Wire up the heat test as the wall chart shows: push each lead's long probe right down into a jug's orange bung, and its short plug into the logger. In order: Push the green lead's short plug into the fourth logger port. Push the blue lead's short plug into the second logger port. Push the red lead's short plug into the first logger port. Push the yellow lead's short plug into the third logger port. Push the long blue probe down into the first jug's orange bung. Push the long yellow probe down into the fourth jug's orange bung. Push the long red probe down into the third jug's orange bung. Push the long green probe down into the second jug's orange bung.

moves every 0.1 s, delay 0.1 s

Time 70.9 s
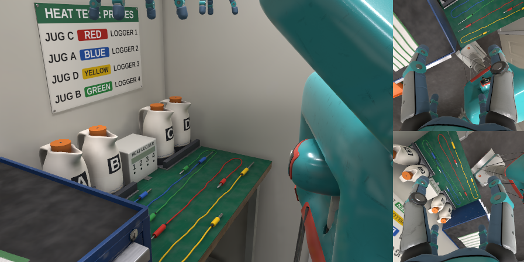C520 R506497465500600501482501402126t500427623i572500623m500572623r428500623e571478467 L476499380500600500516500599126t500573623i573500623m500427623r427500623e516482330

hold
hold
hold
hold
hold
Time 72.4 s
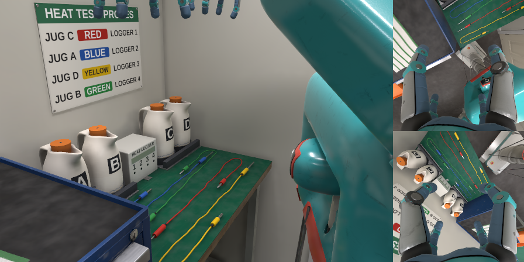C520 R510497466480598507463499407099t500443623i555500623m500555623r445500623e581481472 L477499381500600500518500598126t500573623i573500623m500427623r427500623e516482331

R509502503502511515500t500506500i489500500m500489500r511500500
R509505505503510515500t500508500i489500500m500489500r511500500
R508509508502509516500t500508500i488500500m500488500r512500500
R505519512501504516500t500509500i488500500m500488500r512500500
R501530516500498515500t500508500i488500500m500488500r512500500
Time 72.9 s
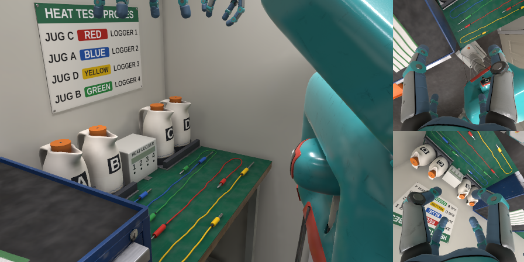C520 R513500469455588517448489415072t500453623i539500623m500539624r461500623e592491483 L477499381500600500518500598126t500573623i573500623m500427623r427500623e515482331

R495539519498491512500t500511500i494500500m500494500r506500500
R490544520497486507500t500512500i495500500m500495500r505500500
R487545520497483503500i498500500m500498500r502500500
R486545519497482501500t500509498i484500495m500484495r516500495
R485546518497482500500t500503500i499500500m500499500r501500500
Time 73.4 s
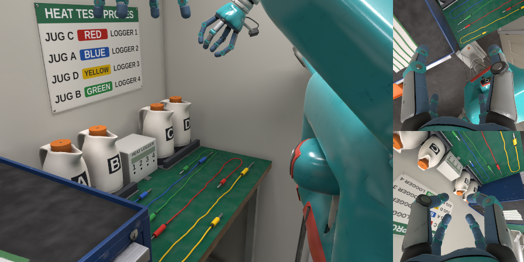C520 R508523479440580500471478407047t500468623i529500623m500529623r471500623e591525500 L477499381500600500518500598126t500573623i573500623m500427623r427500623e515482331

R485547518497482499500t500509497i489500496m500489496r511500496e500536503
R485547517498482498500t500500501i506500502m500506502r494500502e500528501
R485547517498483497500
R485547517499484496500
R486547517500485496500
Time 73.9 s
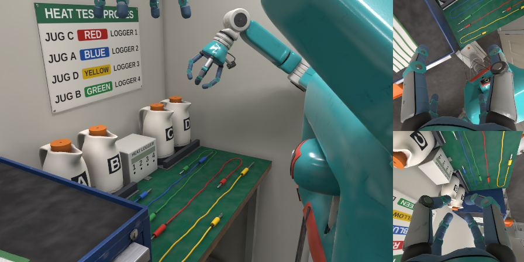C520 R500550489447582477501474403040t500472623i526500623m500526623r474500623e590545502 L478499381500600500518500598126t500573623i573500623m500427623r427500623e516482331

R487547516500486496500i502500500m500502500r498500500
R487548516500487496500
R488549516501488496500
R489549516502489495500
R491548516504490494500
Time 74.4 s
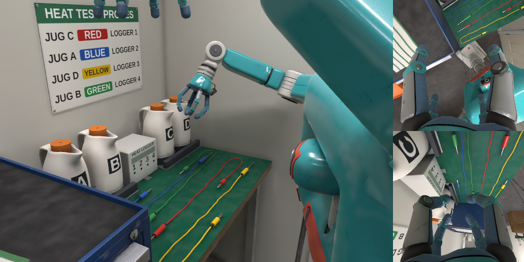C520 R493578498462586466523473407044t500471623i529500623m500529623r471500623e582554501 L477499381500600500518500598126t500573623i573500623m500427623r427500623e516482331

R492548516504491494500
R493548515505493494500
R494549515506494493500
R496549514508495491500
R497546513510496490500
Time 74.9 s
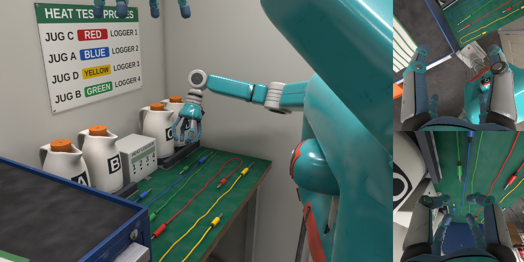C520 R490606507479593469534477409044t500471623i529500623m500529623r471500623e569563498 L477499381500600500518500598126t500573623i573500623m500427623r427500623e516482331

R499535510509497492500
R500522505506498495500
R501510502504499497500
hold
hold
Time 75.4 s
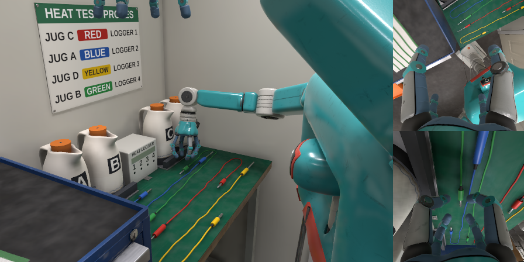C520 R490620511491598480536484408044t500471623i529500623m500529623r471500623e561567494 L477499381500600500518500598126t500573623i573500623m500427623r427500623e516482331

hold
hold
hold
R501497500
hold
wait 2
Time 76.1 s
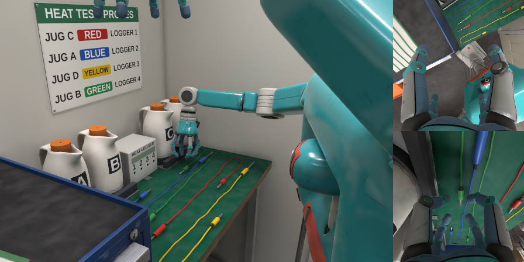C520 R490620511491598480536484408044t500471623i529500623m500529623r471500623e562567495 L477499381500600500518500598126t500573623i573500623m500427623r427500623e516482331

R502502500t500506500i495500500m500495500r505500500
R504505501
R505507502t500506500i495500500m500495500r505500500
R505509503500501500500t500505500i495500500m500495500r505500500
R504510502t500504500i495500500m500495500r505500500
R503511501t500505498i493500498m500493498r507500498
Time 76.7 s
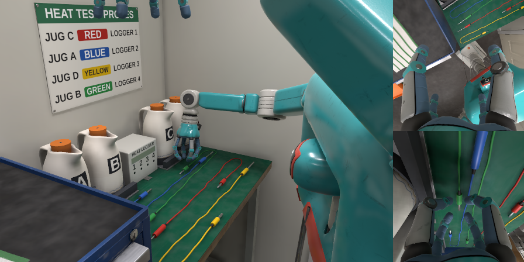C520 R492623512491598480535484408032t500478623i524500623m500524623r476500623e563568494 L477499381500600500518500598126t500573623i573500623m500427623r427500623e516482331

R501512500t500513494i482500492m500482492r518500492
R501513499t500500501i499500500m500499500r501500500
R500511499t500497502
R500508500
hold
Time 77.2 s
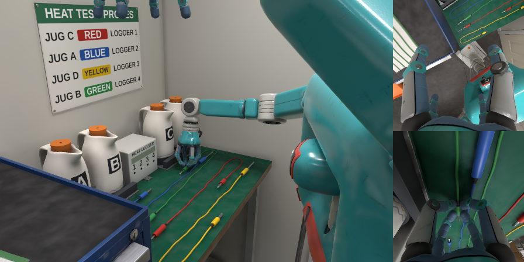C520 R492630512491598480535484408018t500484623i515500621m500515621r485500621e562571493 L477499381500600500518500598126t500573623i573500623m500427623r427500623e516482331

R501500500
Rt500498500
hold
Rt500503500i497500500m500496500r504500500
R501503500i496500500
R501505500m500495500r505500500
R501505499t500503501i497500501m500495500r505500500
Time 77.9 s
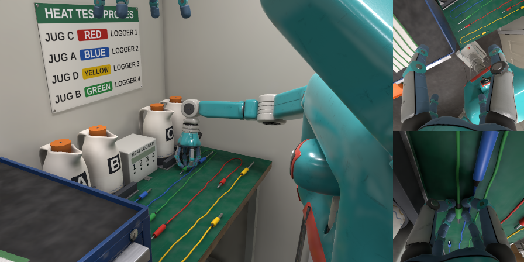C520 R492631512491598480535485408018t500485622i516500622m500517623r483500623e562571493 L477499381500600500518500598126t500573623i573500623m500427623r427500623e515482331

R501505499499500500500t500502501i497500501m500501500r499500500
Rt500502501i497500501m500501500r499500500
Rt500499500i499500499m500495498r505500498
Rt500504498i492500496m500487495r513500495
Rt500509495i486500492m500481491r519500491
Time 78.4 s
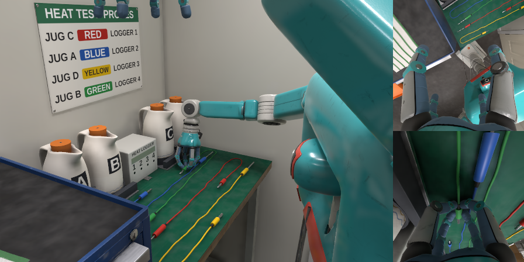C520 R492632513490597480535485408015t500489622i512500623m500517624r484500623e562572493 L478499381500600500518500598126t500573623i573500623m500427623r427500623e515482331

R501505498t500510494i484500490m500480489r520500489
Ri485500491
Rt500509495
hold
R501503498
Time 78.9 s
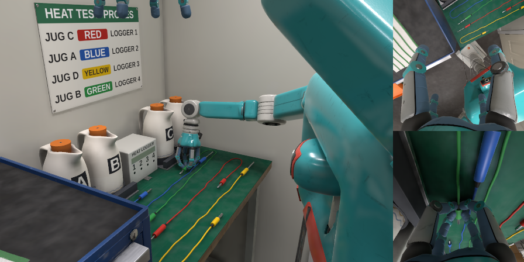C520 R492632513490597480535484408011t500490621i511500621m500515623r486500623e562572493 L478499381500600500518500598126t500573623i573500623m500427623r427500623e515482331

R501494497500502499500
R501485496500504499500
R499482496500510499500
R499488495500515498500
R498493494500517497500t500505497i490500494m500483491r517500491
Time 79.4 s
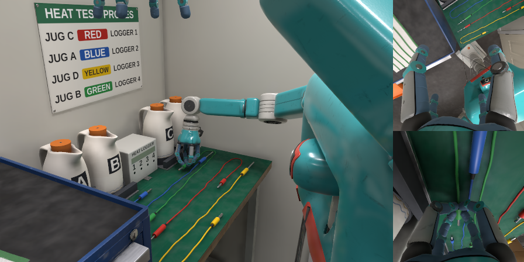C520 R492628511490598480527484405010t500491620i509500621m500515623r486500623e564570494 L477499381500600500518500598126t500573623i573500623m500427623r427500623e516482331

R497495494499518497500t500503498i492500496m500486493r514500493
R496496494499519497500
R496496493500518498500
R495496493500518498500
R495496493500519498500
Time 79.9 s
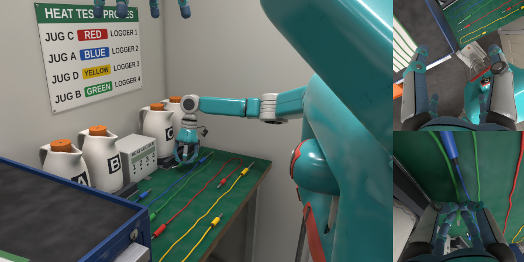C520 R490625508488598484493483402010t500491620i509500621m500515623r486500623e564571494 L477499381500600500518500598126t500573623i573500623m500427623r427500623e516482331

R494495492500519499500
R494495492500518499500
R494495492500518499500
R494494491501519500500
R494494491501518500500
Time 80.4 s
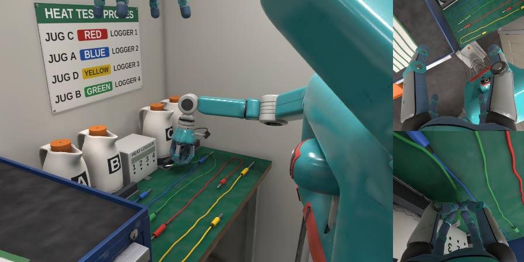C520 R486624504486598488459483410010t500491620i509500621m500515623r486500623e564572493 L477499381500600500518500598126t500573623i573500623m500427623r427500623e516482331

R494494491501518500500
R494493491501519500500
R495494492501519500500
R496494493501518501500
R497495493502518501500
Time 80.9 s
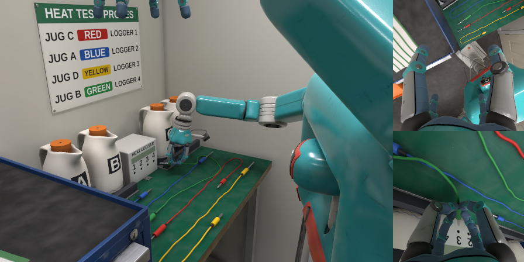C520 R483621499482598496431485430010t500491620i509500621m500515623r486500623e563574492 L477499381500600500518500598126t500573623i573500623m500427623r427500623e516482331

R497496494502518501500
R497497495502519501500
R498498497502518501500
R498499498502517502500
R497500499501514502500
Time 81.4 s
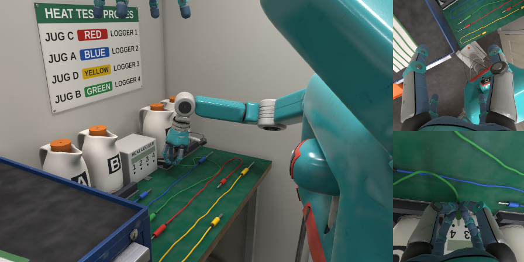C520 R481620497480598506411485457010t500491620i509500621m500515623r486500623e563576491 L477499381500600500518500598126t500573623i573500623m500427623r427500623e516482331

R498501500501509501500
R499500500500505500500
hold
hold
hold
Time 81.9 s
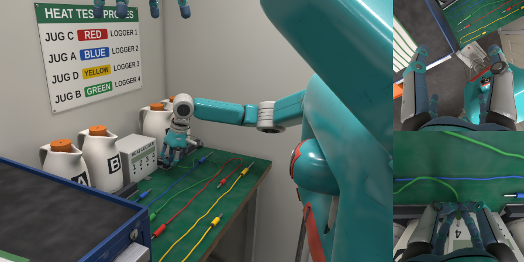C520 R479620497480597511406484471010t500491620i509500621m500515623r486500623e561577490 L477499381500600500518500598126t500573623i573500623m500427623r427500623e516482331

R497499504499500497500
R493500507497501494500
R492501506497501494500
R494501504498500496500
R495501503499500498500
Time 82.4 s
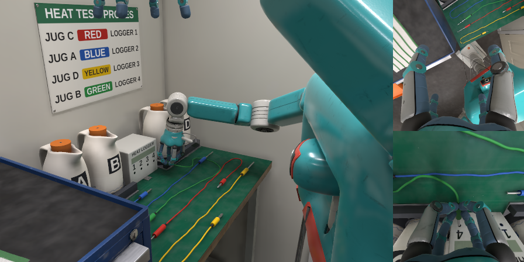C520 R477621499487599508404489472010t500491620i509500621m500515623r486500623e556576489 L477499381500600500518500598126t500573623i573500623m500427623r427500623e516482331

R495501503
R494500504
R493499504
Rt500505498m500485492r515500492
R499499501t500506497i490500494m500483491r517500491
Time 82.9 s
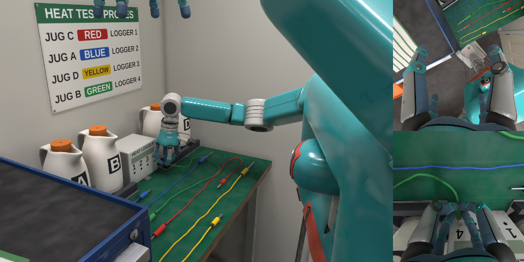C520 R474622501489599507404491472010t500491620i509500621m500515623r486500623e551575487 L477499381500600500518500598126t500573623i573500623m500427623r427500623e516482331

Rt500505498i492500495m500485492r515500492
Rt500506497i490500494m500483491r517500491
Rt500507496i488500493m500481490r518500490
R499498501i487500492r519500489
R495497503m500481489
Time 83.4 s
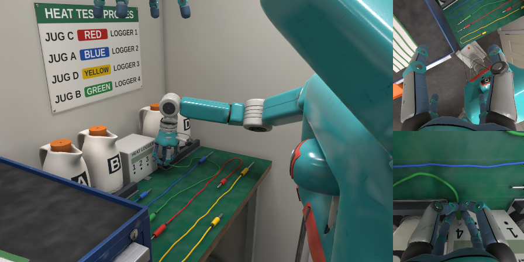C520 R473622501489599507404491472010t500491621i509500621m500515623r486500623e550574487 L477499381500600500518500598126t500573623i573500623m500427623r427500623e516482331

R491497505
R489498506
R489498506
R487497508501500502500
R486497508502500505500
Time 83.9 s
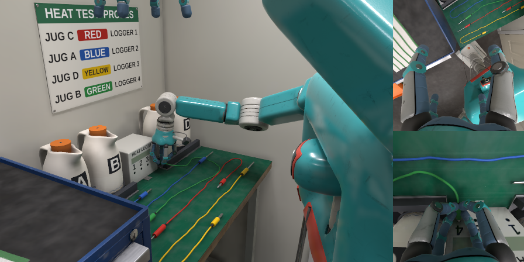C520 R471622502490599506404492472009t500491621i509500621m500514623r486500623e546573485 L478498380500600500518500598126t500573623i573500623m500427623r427500623e516482331

R489497507504500508500
R489496507505501509500
hold
R490495507502501504500
hold
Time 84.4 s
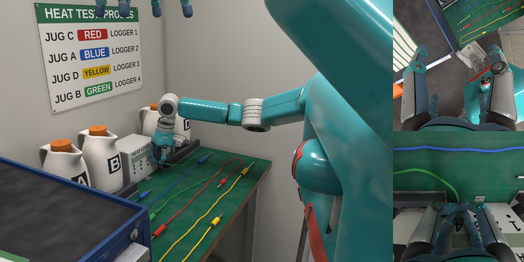C520 R468622503482598510405486471009t500492620i509500621m500514624r486500623e548574486 L478498380500600500518500598126t500573623i573500623m500427623r427500623e516482331

hold
R495496504499501498500
R499497502496501494500
R501498501497501495500
R502499501
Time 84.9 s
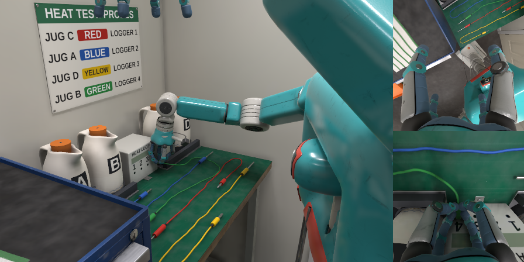C520 R469622503485599508405488471008t500492620i509500621m500514624r485500624e547573485 L478499381500600500518500598126t500573623i573500623m500427623r427500623e516482331

hold
R502499501499502497500
hold
hold
R501499500499501499500m500481489r520500489
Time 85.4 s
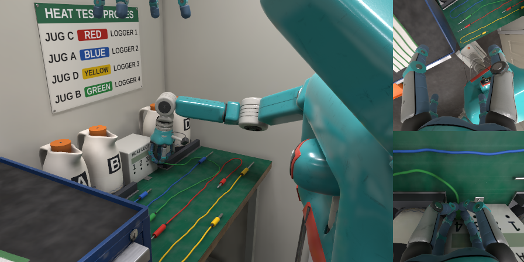C520 R469622503486599507405489471008t500492620i509500621m500514624r485500624e546573485 L477499381500600500518500598126t500573623i573500623m500427623r427500623e515482331

R501498500500500500500t500500499i495500496m500489493r512500493
R501495500t500489502i509500501m500503498r498500498
R502491499t500480503i519500502m500514499r487500499
R504485496500502499500t500480503i521500503m500515500r486500500
R504482492500503499500t500488501i515500502m500517501r487500501
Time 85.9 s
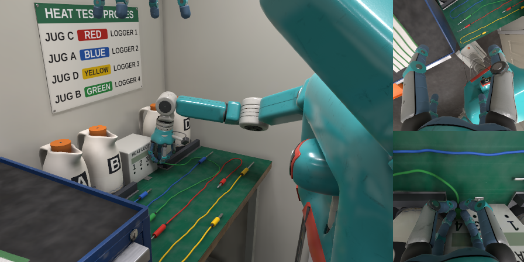C520 R469620503486599508405489471019t500483622i515500621m500515622r483500622e547573486 L477499381500600500518500598126t500573623i573500623m500427623r427500623e516482331

R502485489500509499500i507500500m500514500r494500500
R500490486499515499500i502500500m500505500r498500500
R499495485499517499500m500499500
R497497486500517499500
R496499485500517499500
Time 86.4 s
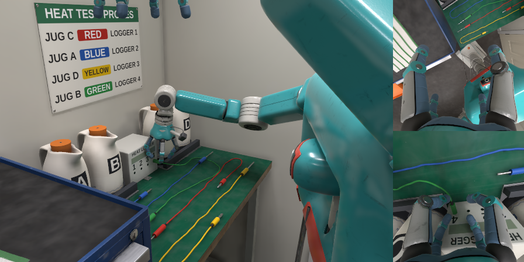C520 R470615497489599509401490490047t500471623i529500623m500531623r471500623e546573485 L477499381500600500518500598126t500573623i573500623m500427623r427500623e516482331

R496500483500518500500
R496501482500518500500
R495502482500518500500
R495503480501518500500
R494502478501517501500
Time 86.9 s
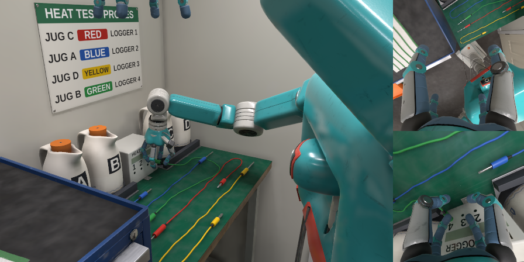C520 R467616488493599512403490523044t500471623i529500623m500529623r471500623e541576480 L477499381500600500518500598126t500573623i573500623m500427623r427500623e516482331

R494502477501517501500
R494502477501517501500
R493502476501518502500e490504487
R493501477501518502500
R494500479501517502500
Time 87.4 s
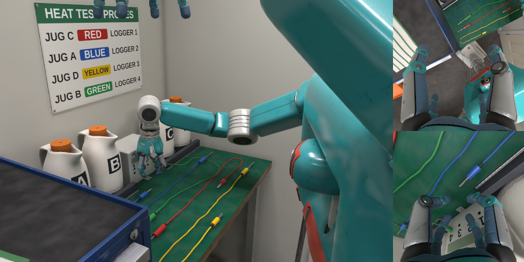C520 R463618476496599516417487554044t500471623i529500623m500529623r471500623e536580473 L477499381500600500518500598126t500573623i573500623m500427623r427500623e516482331

R495500480502517502500
R495499482502518502500
R495499484502518502500
R496499487502517502500
R497500490501517501500
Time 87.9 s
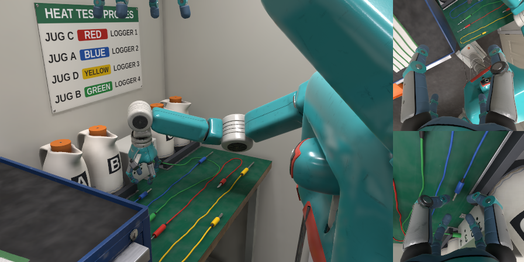C520 R460618465498598521439482578044t500471623i529500623m500529623r471500623e530582465 L477499381500600500518500598126t500573623i573500623m500427623r427500623e516482331

R498501492501517501500
R498502493502517502500
R499502496502513501500
R500503498501508500500
R500501500500504501500
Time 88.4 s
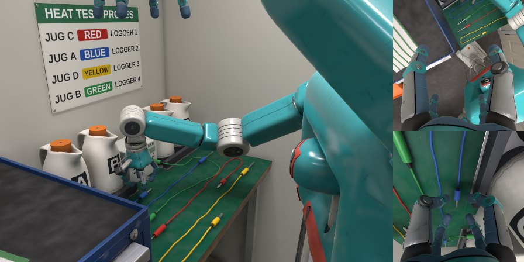C520 R458620461502597524466478591044t500471623i529500623m500529623r471500623e526583459 L477499381500600500518500598126t500573623i573500623m500427623r427500623e516482331

R500499499500501501500
hold
hold
R500507498501502502500t500504500i496500500m500496500r504500500
R499515497502503503500i495500500
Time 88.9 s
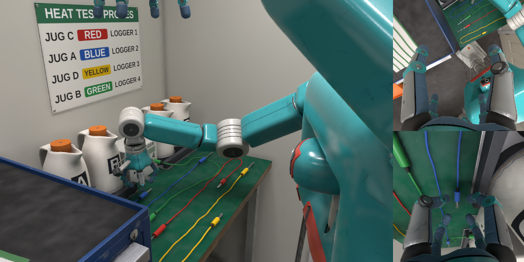C520 R458620461502597524469478593044t500471623i529500623m500529623r471500623e526583458 L477499381500600500518500598126t500573623i573500623m500427623r427500623e516482331

R499520497502503503500t500504500i495500500m500495500r504500500
R499520498501502502500t500504500i495500500m500495500r504500500
R500515499t500504500i495500500m500495500r504500500
R500509499500500501500t500504500i495500500m500495500r504500500
R501505499t500504500i495500500m500495500r504500500
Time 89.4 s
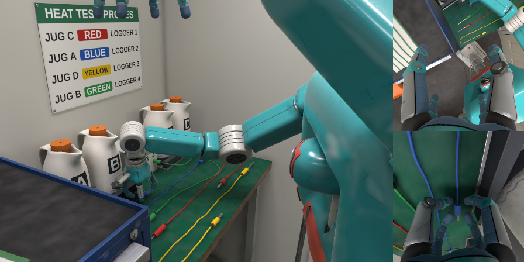C520 R457630460500597526474475593032t500477623i523500623m500523623r477500623e528587456 L477499381500600500518500598126t500573623i573500623m500427623r427500623e516482331

R501503500t500504501i495500500m500495500r504500500
R501503501t500503501i495500500m500495500r504500500
Rt500502501i494500500m500495500r505500500
Rt500503501i494500500m500495500r505500500
Ri494500500m500495500r505500500
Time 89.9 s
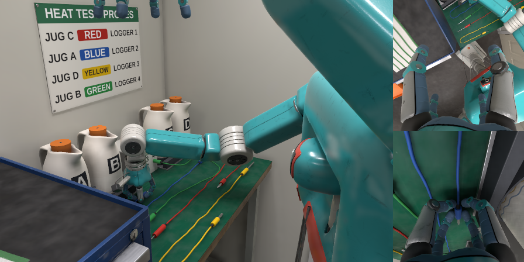C520 R457632459499597526474475593017t500486622i516500623m500516623r482500623e528588456 L477499381500600500518500598126t500573623i573500623m500427623r427500623e516481331

R501502501t500503501i494500500m500500499r499500500
Rt500497501i494500500r499500500
Rt500502499i494500497m500493497r506500497
Rt500506497i488500493m500485494r514500494
Rt500511494i482500488m500480490r520500490
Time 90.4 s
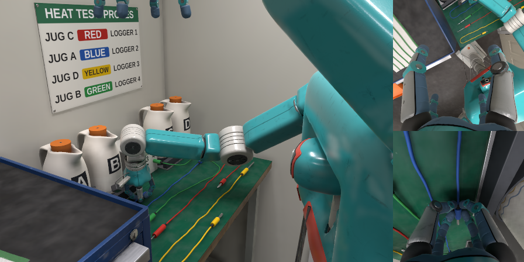C520 R457632459499597526474474593014t500488622i510500624m500515623r483500623e528588455 L478499381500600500518500598126t500573623i573500623m500427623r427500623e516482331

Rt500511494i482500488m500480489r520500489
R502500502
R504490502500499499500
R507479503500497499500
R509475503501491499500
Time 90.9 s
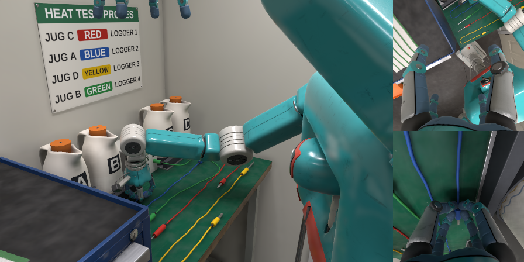C520 R457631460499596526473475593011t500489622i509500623m500513623r484500623e528588456 L477499381500600500518500598126t500573623i573500623m500427623r427500623e515482331

R511478503501486498500
R510482505501483497500
R509485506501482496500
R508487506501482496500
R509488507500482497500
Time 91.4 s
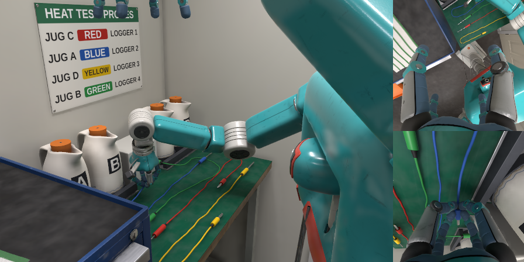C520 R462620462497596527450475583011t500489622i509500623m500513623r484500623e532586463 L477499381500600500518500598126t500573623i573500623m500427623r427500623e516482331

R509490508500482497500e509493518
R508491509500482497500e509489521
R507492510500482498500e509486521
R506493511500483498500e511489519
R507495512499483498500
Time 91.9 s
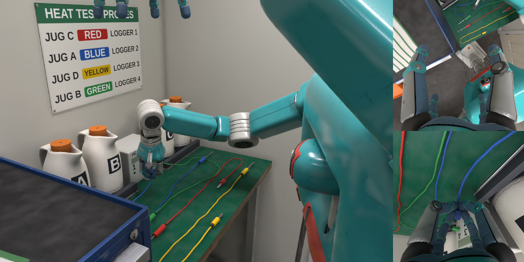C520 R466616467493596526423478560011t500489622i509500623m500513623r484500623e536581473 L477499381500600500518500598126t500573623i573500623m500427623r427500623e516482331

R506497512499482499500
R505498512499482499500
R505500512499482499500
R505502512499482499500
R505503511499482499500
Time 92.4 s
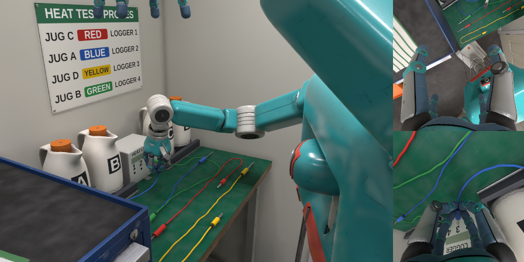C520 R469615473488597521407481531011t500489622i509500623m500513623r484500623e543578480 L477499381500600500518500598126t500573623i573500623m500427623r427500623e516483332

R504504510500482499500
R504505509500482499500
R504506508499482499500
R503506508500482500500
R502505507500482500500
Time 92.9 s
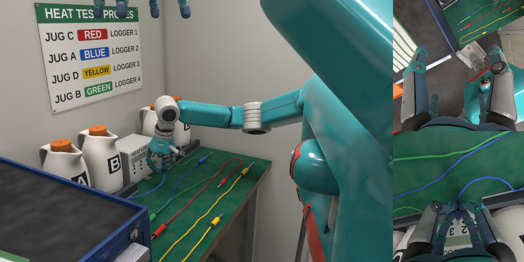C520 R471618478484598515401484498011t500489622i509500623m500513623r484500623e549576485 L477499381500600500518500598126t500573623i573500623m500427623r427500623e516483332

R500505505500483499500
R499504504500487499500
R499502503500491500500
hold
R500500500
